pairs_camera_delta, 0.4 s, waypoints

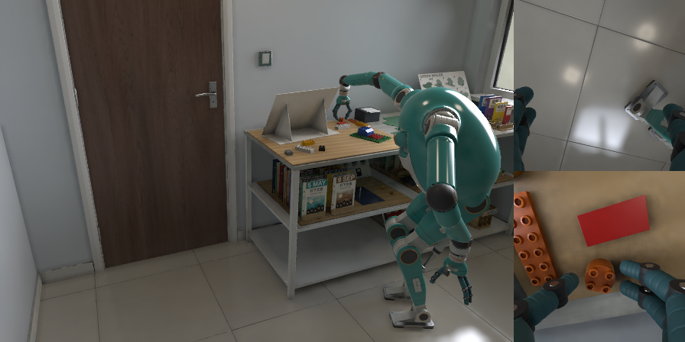R 543 -343 2605, 0 90 43, -98 9 -19, 41, tips 0 -30 145, 12 29 147, -12 28 146. L 764 471 1609, 0 92 39, -59 -31 74, 126, tips 0 75 145, 12 -74 147, -12 -74 147. Base. Camera 1480, 0 -93 -38

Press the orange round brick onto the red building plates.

R: position x=+0 y=+0 z=+0 grip=-18 thumb thumb_x=+0 thumb_y=+9 thumb_z=+1 index index_x=+0 index_y=-10 index_z=+0 middle middle_x=+0 middle_y=-9 middle_z=+1 | base forward=+0 left=+0 turn_left=+0.0
